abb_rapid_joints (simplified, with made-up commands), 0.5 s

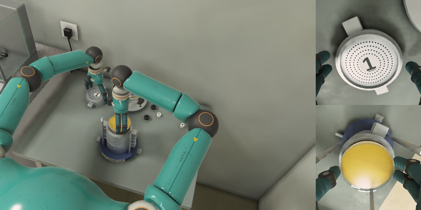R joints 124 45 -74 99 105 -93 -126, 455 -7 173, -1 1 -100, -88 -48 0, 79, tips 0 -51 146, 12 45 147, -12 45 147. L joints 113 45 -91 50 -76 80 -90, 670 206 31, 0 0 -100, -47 -88 0, 115, tips 0 67 145, 12 -66 147, -12 -65 147. Torso joints 393. Base. Camera -141 -252 999, 66 12 -74, 31 -94 12
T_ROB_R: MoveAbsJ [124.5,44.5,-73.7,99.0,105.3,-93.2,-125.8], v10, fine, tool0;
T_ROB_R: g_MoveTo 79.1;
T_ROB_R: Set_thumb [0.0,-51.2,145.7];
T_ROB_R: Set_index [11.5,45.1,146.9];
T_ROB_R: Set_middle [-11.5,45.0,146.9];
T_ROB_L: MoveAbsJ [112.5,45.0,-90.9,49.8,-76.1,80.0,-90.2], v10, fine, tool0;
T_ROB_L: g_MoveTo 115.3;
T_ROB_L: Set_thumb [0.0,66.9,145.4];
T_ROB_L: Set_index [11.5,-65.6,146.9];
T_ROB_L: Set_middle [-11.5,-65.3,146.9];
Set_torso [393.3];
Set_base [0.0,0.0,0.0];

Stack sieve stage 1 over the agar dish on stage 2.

T_ROB_R: MoveAbsJ [123.9,44.4,-75.7,100.0,104.2,-90.9,-125.2], v40, fine, tool0;
T_ROB_R: g_MoveTo 64.5;
T_ROB_R: Set_thumb [0.0,-42.1,145.7];
T_ROB_R: Set_index [11.5,38.1,146.3];
T_ROB_R: Set_middle [-11.5,38.1,146.3];
T_ROB_L: MoveAbsJ [111.6,44.5,-91.0,49.5,-76.5,78.9,-90.2], v30, fine, tool0;
T_ROB_L: g_MoveTo 113.1;
T_ROB_L: Set_thumb [0.0,64.4,145.4];
T_ROB_L: Set_index [11.5,-63.5,146.9];
T_ROB_L: Set_middle [-11.5,-63.7,146.9];
Set_torso [392.3];
Set_base [-0.2,0.2,0.0];
